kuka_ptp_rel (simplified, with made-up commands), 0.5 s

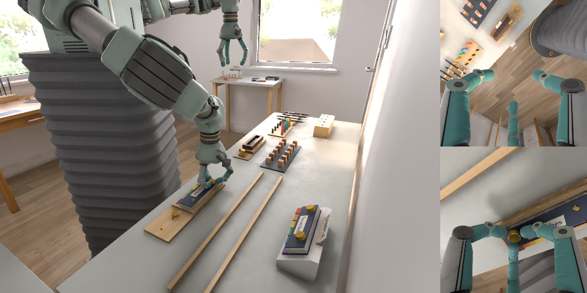R joints 65 32 -112 106 -145 76 57, 373 -144 28, -1 0 -100, -99 -14 1, 25, tips 0 -21 132, 18 10 133, -18 10 132. L joints 105 59 -101 123 -116 106 -99, 405 282 354, 0 0 -100, -62 -78 0, 75, tips 0 46 146, 39 -23 146, -39 -23 146. Torso joints 485. Base. Camera 485 -775 460, -12 90 -43, 99 12 -3

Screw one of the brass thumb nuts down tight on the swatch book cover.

R: PTP_REL {A1 -1.01, A2 0.57, A3 1.18, A4 0.33, A5 -0.92, A6 0.80, A7 3.41}
R: GRIP(13.7)
R: SET_thumb({thumb_x 0.0, thumb_y 4.8, thumb_z 1.0})
R: SET_index({index_x -6.0, index_y -3.3, index_z 0.2})
R: SET_middle({middle_x 5.8, middle_y -3.3, middle_z 0.6})
L: GRIP(74.6)
